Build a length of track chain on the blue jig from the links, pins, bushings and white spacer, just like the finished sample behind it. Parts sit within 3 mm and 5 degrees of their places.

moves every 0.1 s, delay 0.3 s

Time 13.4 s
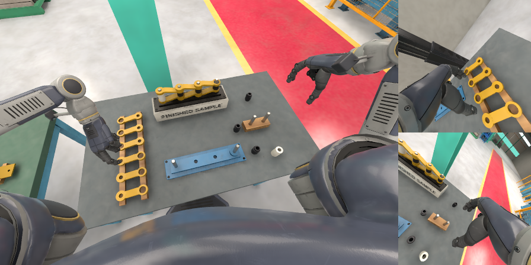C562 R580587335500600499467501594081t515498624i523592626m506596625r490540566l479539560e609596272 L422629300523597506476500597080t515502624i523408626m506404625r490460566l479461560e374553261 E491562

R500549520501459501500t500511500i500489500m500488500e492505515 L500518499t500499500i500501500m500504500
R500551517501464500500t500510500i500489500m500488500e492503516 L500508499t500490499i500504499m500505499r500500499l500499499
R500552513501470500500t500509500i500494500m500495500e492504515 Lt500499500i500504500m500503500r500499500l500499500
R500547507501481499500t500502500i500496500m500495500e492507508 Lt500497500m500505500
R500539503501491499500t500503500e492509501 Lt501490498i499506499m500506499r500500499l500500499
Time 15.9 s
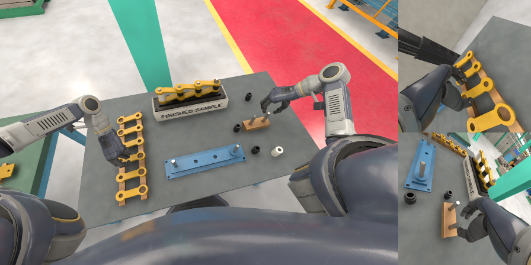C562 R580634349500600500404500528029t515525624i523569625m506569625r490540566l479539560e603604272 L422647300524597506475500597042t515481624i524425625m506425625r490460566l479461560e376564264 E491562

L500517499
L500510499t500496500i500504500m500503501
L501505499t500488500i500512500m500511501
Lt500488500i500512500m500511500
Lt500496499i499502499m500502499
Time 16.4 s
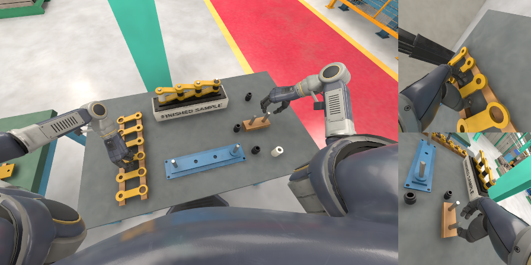C562 R580634348500600500404500528029t515525624i523569625m506569625r490540566l479539560e603604272 L422656300524597505476500597041t515481624i524425625m506425625r490460566l479461560e378568266 E491562

Lt501484495i498507497m500507496r500500498l500500498
Lt503469488i498515495m500514494r500500497l501500497
L499498499t505462482i498520493m499519492
L500492499t505464483r500500497l501499497
L500484499t505463483i497521493m499519492r500500497
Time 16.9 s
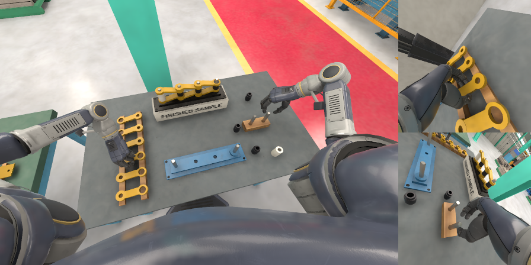C562 R580634349500600500404500528029t515525624i523569625m506569625r490540566l479539560e603604272 L422657301524597505476500597023t515471624i523433625m506433624r490460565l478461559e378569266 E491562

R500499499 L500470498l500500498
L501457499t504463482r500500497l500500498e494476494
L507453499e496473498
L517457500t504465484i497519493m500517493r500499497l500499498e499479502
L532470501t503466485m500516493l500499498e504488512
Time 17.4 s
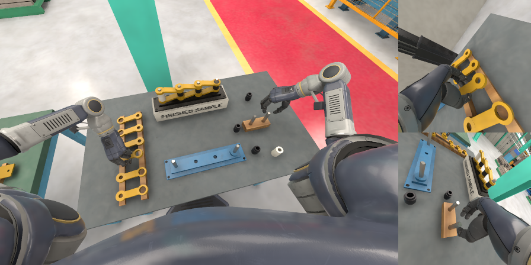C562 R580633348500600500404500528029t515525624i523569625m506569625r490540566l479539560e603604272 L422647300524597506476500597021t516471624i524434625m505434625r491460560l479460555e377566265 E491562

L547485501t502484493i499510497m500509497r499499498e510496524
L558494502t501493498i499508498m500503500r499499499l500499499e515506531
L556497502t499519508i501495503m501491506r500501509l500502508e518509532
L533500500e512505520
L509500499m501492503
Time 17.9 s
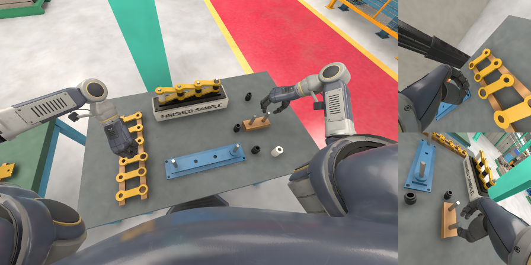C562 R580633349500600500404500528029t515525624i523569625m506569625r490540566l479539560e603604272 L439631301523597506476500597000t516450617i523444623m506447620r490459557l479459552e378556269 E491562

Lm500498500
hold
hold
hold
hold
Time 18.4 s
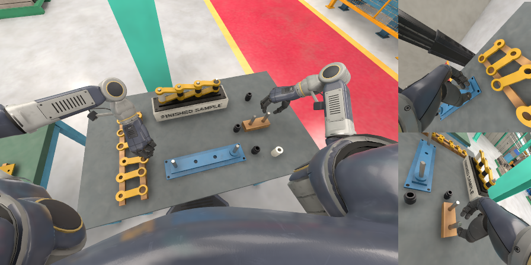C562 R580634349500600500404500528029t515525624i523569625m506569625r490540566l479539560e603604272 L451631302523597505476500597015t515468625i523439626m506438625r490460566l478461560e382558278 E491562

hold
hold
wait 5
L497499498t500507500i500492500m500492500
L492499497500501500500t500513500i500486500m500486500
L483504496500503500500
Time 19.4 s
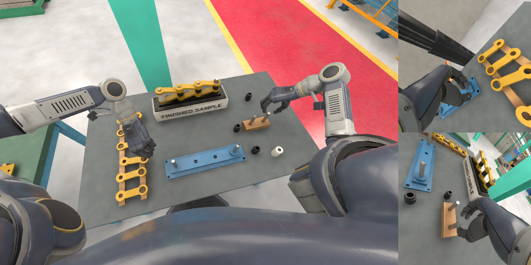C562 R580634349500600500404500528029t515525624i523569625m506569625r490540566l479539560e603604272 L450631302524597505476500597015t515468625i523439626m506438625r490460566l478461560e382559277 E491562

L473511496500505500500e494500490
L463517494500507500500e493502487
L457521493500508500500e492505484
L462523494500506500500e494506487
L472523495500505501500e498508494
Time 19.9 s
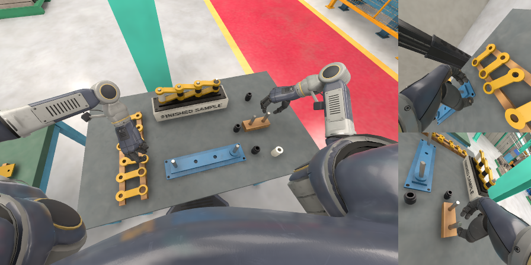C562 R580634349500600500404500528029t515525624i523569625m506569625r490540566l479539560e603604272 L441634301524597504482500598041t515481625i523425626m506425625r490460566l478461560e380559274 E491562

L485519497e500506499
L495514498
L499507499
L500502499
hold
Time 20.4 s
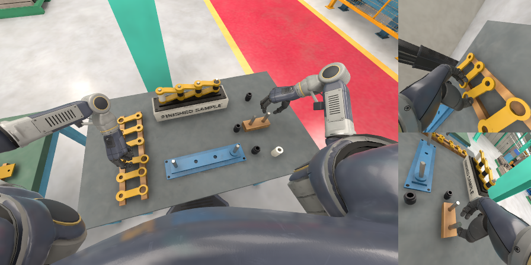C562 R580634349500600500404500528029t515525624i523569625m506569625r490540566l479539560e603604272 L426645298524597502491500600042t515481625i523425626m506424625r490460566l478461560e378562268 E491562

hold
hold
hold
hold
L501499500
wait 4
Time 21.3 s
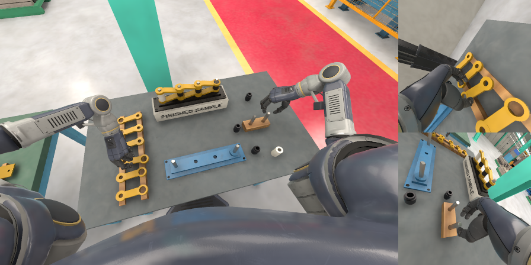C562 R580634349500600500404500528029t515525624i523569625m506569625r490540566l479539560e603604272 L426647299524597502491500600042t515481625i523425626m506424625r490460566l478461560e378563269 E491562

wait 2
L500505499
L500512499
L500518498501501499500
L499520499
L499516499500500500500
L500511499t500494500i500505500m500504500
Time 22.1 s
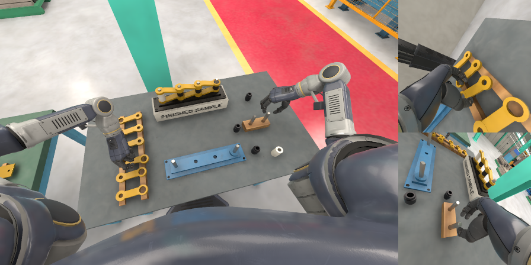C562 R580634349500600500404500528029t515525624i523569625m506569625r490540566l479539560e603604272 L426650299524597502491500600042t515481625i523425626m506424625r490460566l478461560e378565269 E491562

Lt500487500i500513500m500512500e502500504
L500501499
Lt500494500i500507500m500505500
Lt500492498i500505499m500502499
Lt502477492i499512496m499509496r500499498l501499498
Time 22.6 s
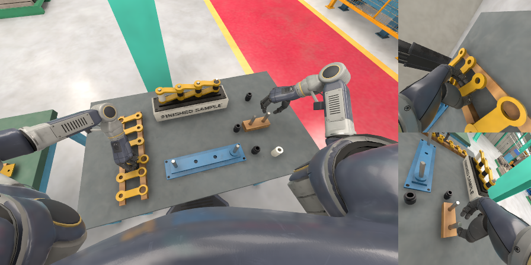C562 R580634349500600500404500528029t515525624i523569625m506569625r490540566l479539560e603604272 L426657299524597502491500600026t515473625i523433626m506432625r490460566l478461560e380569270 E491562

L500499499t504465485i498518493m499515493r500500497
L499493499t503468487i497517494m499514494l501500497
L499485499i497518494m500515494r500500497l501500497
L500471499r500500497
L502458499t503470488r500500497l500500498e494477495
L506453499t503472489i497517495m499514495r499500497l500500498e496474498
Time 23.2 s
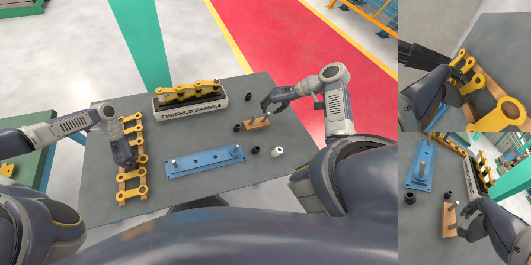C562 R580634349500600500404500528029t515525624i523569625m506569625r490540566l479539560e603604272 L426655298524597502491500600021t515471624i524434626m506434625r491460563l479461557e380568270 E491562

L514456499500499500500t503473490i497516495m499513495l500500498e500477503
L529469500t503474491r500499497l500499498e504488510
L544483502500498500500t503476491i498515495m499511495l500499498e511500522
L555492503500497500500t502477492m499511496e517504531
L560496503500497500500t502478492i499514495r499499499l500499499e523506536
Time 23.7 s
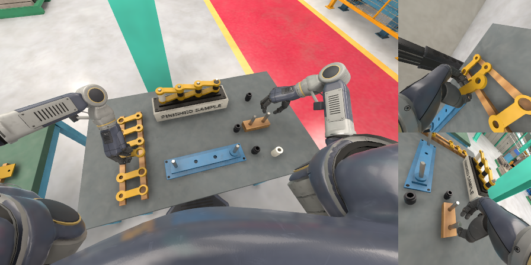C562 R580634349500600500404500528029t515525624i523569625m506569625r490540566l479539560e603604272 L431634299524597503490500600022t515471625i523434626m507434625r490460559l479460553e377558268 E491562

L561497503500498499500t502476491l500499499e528510537
L562498502500498499500t502475491i498514495r500499499e530509536
L561499502500497499500t503472490i497515496m499512496r500498499e534509535
L561498503500497499500t503470489i497516495m499513495e539508534
L561498504501497499500e544508532
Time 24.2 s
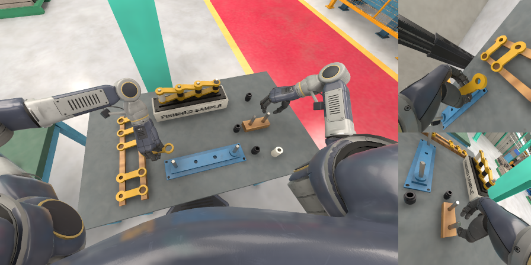C562 R580634349500600500404500528029t515525624i523569625m506569625r490540566l479539560e603604272 L462631301524597503486500599022t515472624i524435626m507434625r490458557l478459551e387559284 E491562

L561498503501497500500t503471489e545508528
L561498503500497499500t503473490m499512495e548505525
L560498503500497499500e549503521
L559498503501497499500t503474491i498515495e551504517
L555499503501497499500m500511496e549505512
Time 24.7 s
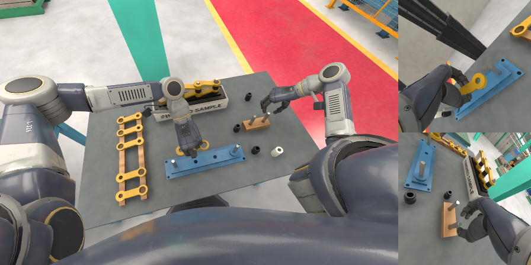C562 R580634348500600500404500528029t515525624i523569625m506569625r490540566l479539560e602604272 L496630303523597504481500598022t515471625i523434626m506434625r490457556l478458551e410563302 E491562

L544503502e540503507
L532507501501498499500i499515495
L516511500t502475491
L505511500
L500507500
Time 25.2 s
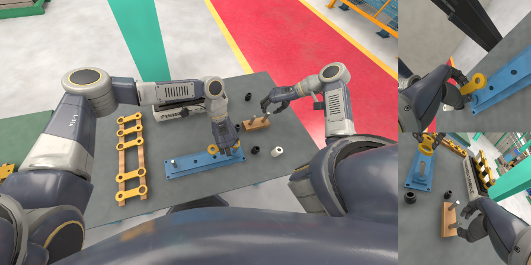C562 R580634348500600500404500528029t515525624i523569625m506569625r490540566l479539560e602604272 L524631304523597505477500597022t515471625i523434626m506434625r490457556l478458551e436565311 E491562

hold
hold
hold
hold
L498498499
L497498499
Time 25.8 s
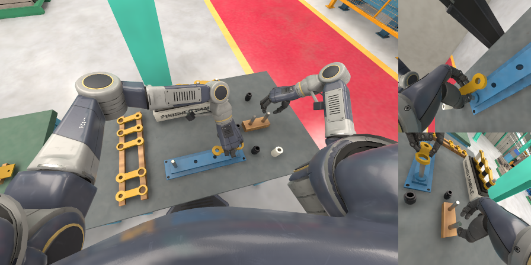C562 R580634348500600500404500528029t515525624i523569625m506569625r490540566l479539560e602604272 L528635305524597506476500597022t515471625i524435626m506434625r490457556l478458551e441568311 E491562

hold
hold
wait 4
R500503500 L499504499499500501500
R500509501 L500511499
R500517501 L500519499499500500500
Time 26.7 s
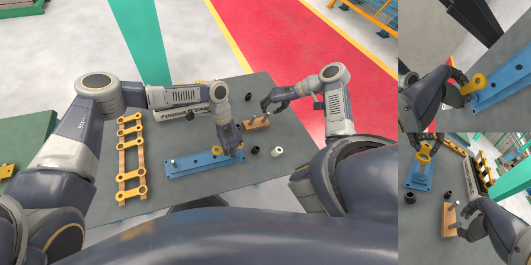C562 R580634348500600500404500528029t515525624i523569625m506569625r490540566l479539560e602604272 L527635305524597506476500597022t515471625i524435626m506434625r490457556l478458551e440568311 E491562

R500523500 L500525499t503476492e508513498
R499524499 L499528499e507513497
R499520499t500504500i500496500m500496500 L499527498e506515496
R499514498i500495500m500495500 L499520499e506512497
R499509498t500504500i500495500m500495500 L499512499e504507498
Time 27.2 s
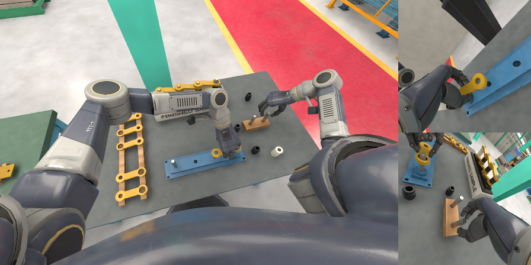C562 R580642349500600500404500528029t515525624i523569625m506569625r490540566l479539560e600606272 L528645305523597504476501597022t515471625i524435626m506434625r490457556l478458551e443573310 E491562

R500504499t500503500i500495500m500495500 L498505498e504503500
R499501499t500503500i500495500m500495500
R499499499t500503500i500494500m500495500 L499499499
Rt500503500i500494500m500495500
Rt500503500i500494500m500495500
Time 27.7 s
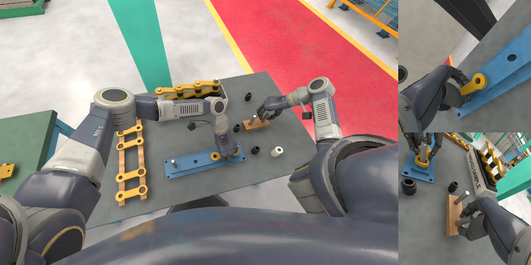C562 R581649349500600500404500528017t515530624i523562626m506562625r490540566l479539560e598608271 L527654305523597504476501597022t515472625i524435626m506435625r490457556l478458551e444578308 E491562

Rt500499500i500500499m500495500
Rm500495500
Rt500502500i500497499m500499500
Rt501507499i499494499m500499499r500500499l500500499 L499498499
Rt501511498i499493499m500499498r500500497l501500497
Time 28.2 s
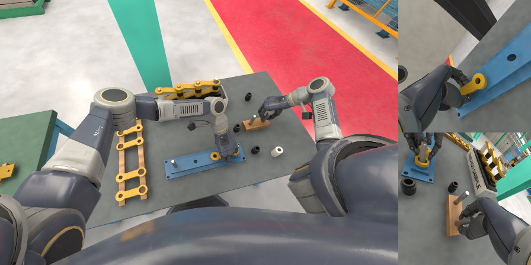C562 R580649349500600500404500528011t515530624i524558626m506555626r490540566l479539560e598608271 L527654305523597504476501597022t515472625i524435626m506435625r490457556l478458551e444578308 E491562

Rt501508498
Rt501508498m500498499r500500497l501501497
Ri498492497r500500497l500500498
Rr500500497l500500498 L500499498
Rt501509497r500500497l500500498 L500500498
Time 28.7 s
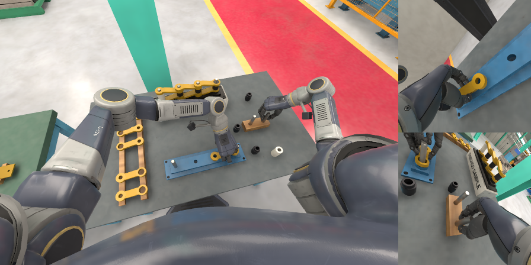C562 R580649349500600500404500528008t515532624i524557626m506554624r490540563l479539557e599608271 L527653305523597504476501597022t515472625i524435626m506435625r490457556l478458551e444578308 E491562

Rr500500497l500501498 L500501499
Rl500501498 L499502499t501488497i499507498m500505498
Rr500501498l500501498 Lt500499500i500500501m500501500
Rl500501498 Lt500501500i500498500m500498500
Rt502510497 Lt500502500i500496500m500497500
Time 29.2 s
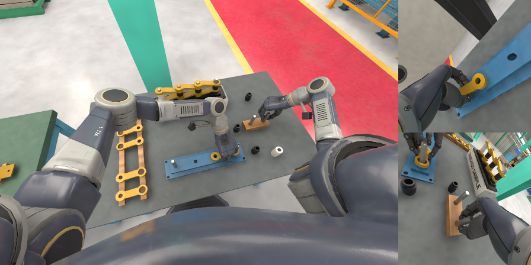C562 R580649349500600500404500528007t514532624i524557626m506553624r490540559l479540553e598608271 L528654305523597504476501597022t515472625i524435626m506435625r490457556l478458551e445578308 E491562

R499496499i499492497r499501499l500501499 Lt500502500i500495500m500496500
R499490499 Lt500507499i500491500m500492500r500501502l500501501
R499478499r499501499 L499497498t500508499i500488500r500503503l501503503
R499466498t502510497i497491497r500502499 L499491498t500505500i500488500r500501505l500502505
R498457497500499500500t502511497m500498499 L499480499t500502500i500496500r500501503l500501503
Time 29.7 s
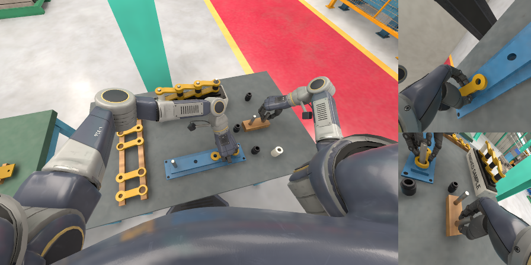C562 R580648349500600500404500528007t514532624i525556626m506553625r490541557l478542551e599608271 L528654305523597504476501597029t515476625i524433626m506431625r490457556l478459551e445578308 E491562

R495452496500498500500t503511497e513483508 L499467499i500502500r500500502l500500502e496482505
R488459491500494500500 L496459497r500499504l501500502e491477506
R479474484500489500500i498490496 L489459495r500500504e484478504
R469489477500484500500e500500501 L477467490r500500502l501500502e474482501
R459500470500478500500e503498497 L463480484r500500502l500500502e462488496
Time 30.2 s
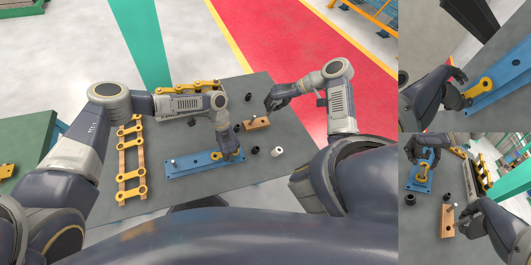C562 R579628348500600500403500525007t514533624i524557626m506553624r490543556l478542551e603603273 L527643305523597505476501597043t515482624i524423626m506425625r490459561l478461556e443574309 E491562

R454506465500475500500e507494496 L452491479r500501501e453494491
R452507464500474500500e506492500 L446497477500501500500r500501501e449495485
R452508463499473501500e503493506 L445499476r500501501l500500501e448496480
R451508463499473501500e497498512 L444500476e449495475
R452508464499474500500e490504516 L444500476e449494471
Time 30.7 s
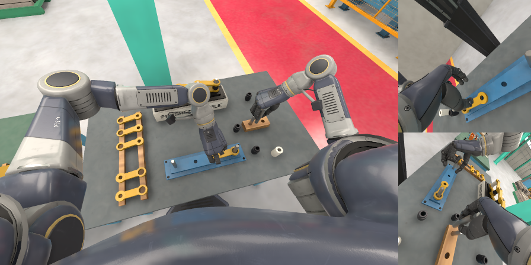C562 R559625334501600501401501488007t514533624i524557626m506553624r490543556l478542551e605600272 L510631297523597505476501597043t515482624i524424626m506425625r490459565l478461559e425565308 E491562

R452508464500474500500e486506521 L444500476e451493465
R453507464500474501500e484506524 L444501476e453492459
R455507466500475501500e481505527 L444500476e456490454
R461508471500479500500t504511497i498489496m500499500e480504524 L444500476e460487449
R471511477500485500500e482505517 L444500476501501501500e465485444
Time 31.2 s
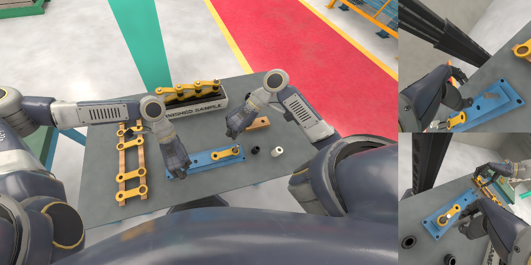C562 R534630314501600500419501441007t514533624i524557626m506553624r490543556l478542551e603600279 L479631285524597505477501597043t515482624i524424626m506425625r490460566l478461560e396561293 E491562

R483513485499490501500e488505509 L445500476e471483441
R493514493 L446500476e477482438
R499510498500499500500 L450504479e485485444
R501504499 L456511482e492491455
L467521487e496499473
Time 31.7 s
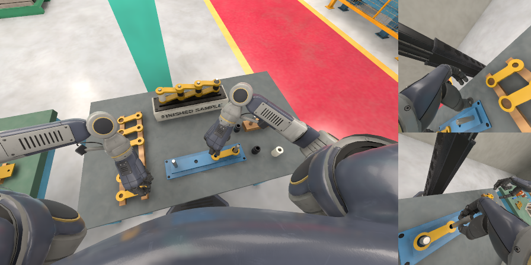C562 R518636302500600500441500419006t515533624i525556626m506553625r490543556l478542551e594603289 L449631272524597506477500597043t515482624i524424626m506425625r490460566l478461560e376554263 E491562

L481531492e498511491
L492531497e499516503
L498522499500500500500e501514505
L500512500
hold
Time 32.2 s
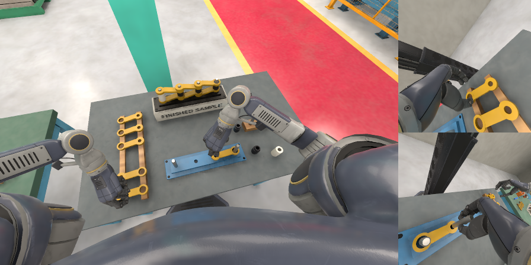C562 R518638303501600500441500419006t515533624i525556626m506553625r490543556l478542551e594604289 L431642265524597506477500597043t515482624i524424626m506425625r490460566l478461560e371552243 E491562

hold
hold
hold
hold
Rt505511497m500499500 L501500499
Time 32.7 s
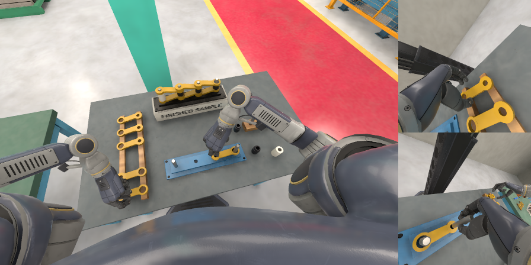C562 R518638302500600500441500419006t515533624i525556626m506553625r490543556l478542551e594604289 L431646265524597506477500597043t515482624i524424626m506425625r490460566l478461560e371556244 E491562

R501500500 L502500499
hold
hold
hold
hold
hold
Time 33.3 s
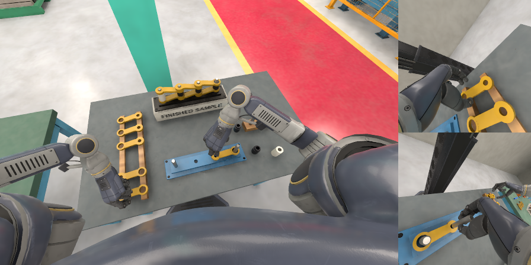C562 R518638303500600500441500419007t515533624i525556626m506553625r490543556l478542551e594604289 L431646265524597506477500597043t515482624i524424626m506425625r490460566l478461560e371556244 E491562

hold
R500499499499500502500 L501505499
R500499500498500503500 L501511499
R500499500498500502500 L501517499
R500500500498500501500 L500520499t500496500i500505500m500504500e502519501
R500504499 L500516499t500488500i500513500m500512500
R500507499 L500510498t500488500i500513500m500512500
R500508499 L501505499t500490500i500507500m500506500
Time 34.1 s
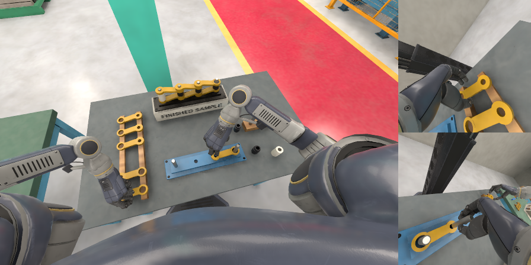C562 R517638303498600498441497419007t516533624i525556626m506553625r490543556l478542551e594604288 L431651265524597506477500597043t515482624i524424626m506425625r490460566l478461560e371560245 E491562

R501507499 Lt500499499m500501499
R501507499 Lt502484495i498509497m500507497r500500498l501500499
R500506499 Lt503471489i497516494m499514494r500500497l501500497
R500503499 Lt504464485i497520492m499518492r500500497
Lt504464484i497520492m499518492r500500497l501500497
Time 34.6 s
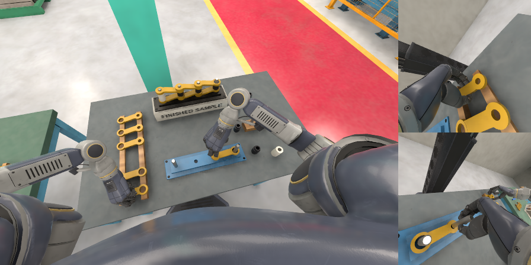C562 R517642303497600497441496419007t516533624i525556626m506553625r490543556l478542551e593606287 L431656265524597506477500597024t515474625i524434626m506434626r490460566l478461560e372565245 E491562

Lt505463484i497521493m499518492r500500497l501499497
Lt505465484i497520493r500500497
Lt504467486i498519493m500517493r500500497l500500498
Lt504469488i498518494m501515494r500499497l500500498
Lt503471489i498517494m500514494l500500498
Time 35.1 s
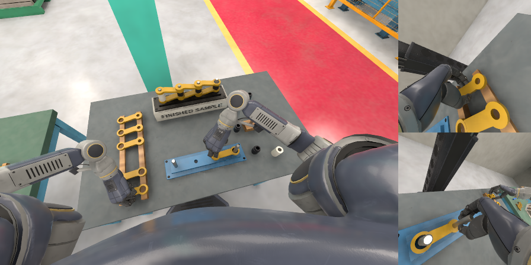C562 R517644303497600497441496419007t516533624i525556626m506553625r490543556l478542551e593606287 L431656265524597506477500597021t515472624i523435626m506435625r490460562l479461555e372565245 E491562

Lt503474491i498515495m499513495r500499498l500499498
Lt502477492i499514495m499511495
R501502499 Lt502478493i499513496m500511496r499499499l500499499
R501504499 Lm500510496l500499499
R500506499 Lt502477492m500511496r499499499
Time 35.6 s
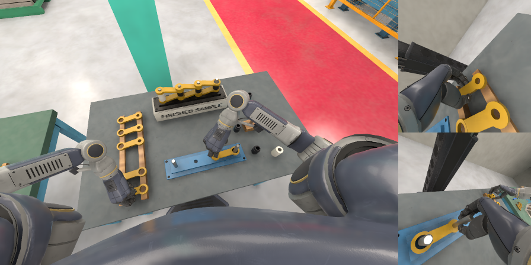C562 R517644303497600497441496419007t516533624i525556626m506553625r490543556l478542551e593606286 L431656265524597506477500597022t515472624i523435626m506436625r491459557l479460552e372565245 E491562

R500506499 L500500499t502476492i498513496r500499499
R500507499 Lt502475492r500498499
R500507499t503508498i497492497 L500499499t502474491i498514495m499512495
Rt501503499i499497499 L500493499
R501500499t500499500i500501500m500501500 L501484499
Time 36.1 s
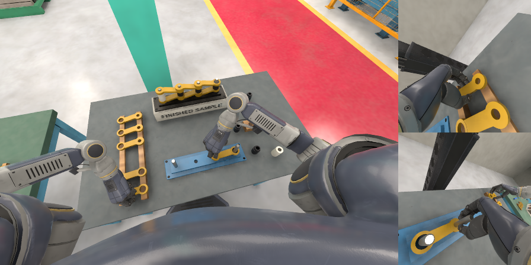C562 R517647303497600497441496419007t516533624i525556626m506553625r490543556l478542551e593607286 L431656265524597506477500597022t515472624i524436626m507436625r490458556l478459551e372565245 E491562

Rt500498500i500502500m500503500 L502470499
Rt500497500i500503500m500504500 L506459501
Rt500496500i500504500m500505500 L518460507e500481511
R501499499t500491500i500511499m500514500r500498504l500498504 L531468513e503492528
R501494500t500494500i499509499r500499504l500499503 L544479520e508506545
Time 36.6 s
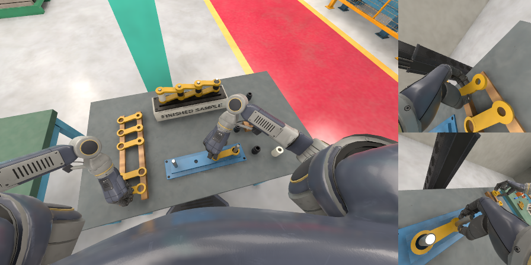C562 R517648303497600497441496419011t515531624i525559626m506555625r490543556l478542551e593607285 L432647265524597506477500597022t515472624i525436626m506435625r490457556l478459551e371561243 E491562

R501486500t500498500r500498507l501498505 L553487524e515515557
R500472500i499502500l500500503 L557490526500499500500e523514563
R501461500r500500503l500500503 L558491525e531514562
R507458503r500500502l500500502e510477519 L558490525e536512558
R514462509r500500502e515469519 L558490525e541510553
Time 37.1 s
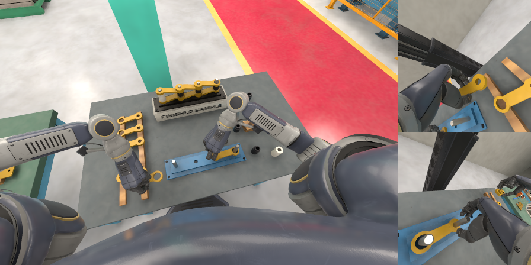C562 R517644303497600496441496419030t515524624i524569625m506569625r490541562l478540555e593606286 L453635275523597505477500597022t514472624i525436625m506435625r490457556l478459551e375559261 E491562

R524475521501500500500e519467513 L558491526e546506549
R535489531r500500501l501500501e522466506 L558492526e549504543
R542497537500500499500r500500501e522464503 L555491525e549503536
R545501539501500499500e516469503 L551494523e546502528
R545503540501500499500l500499501e512470504 L539504518t504474491e538505519
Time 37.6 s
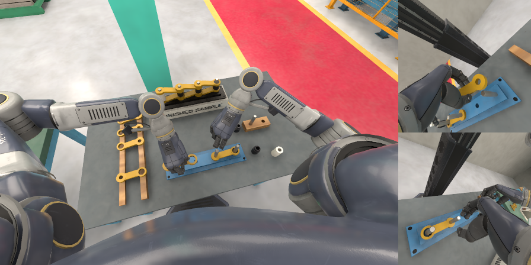C562 R525626310497600498441497419030t515524624i524569625m506569625r490540565l478540558e599594294 L485630289523597505477500597022t514473624i525436625m506435625r490457556l478459551e396564292 E491562

R545503540501500499500e506474507 L525513512e527510511
R543503539e503473510 L512517507e514510504
R540503537502500498500e499477513 L503515502e506509500
R533505530e495487512 L499508500e500505499
R523509521e493497510 L498502499e500501500
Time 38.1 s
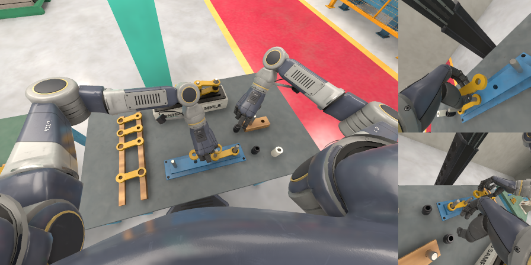C562 R549627332498600498441497419030t515524624i524569625m506569625r490540566l479539559e607577295 L506632299523597505477500597022t515473624i525436625m506436625r490457556l478459551e418567306 E491562

R513513511e494502507 Le500499500
R504513503
R500508499
hold
hold
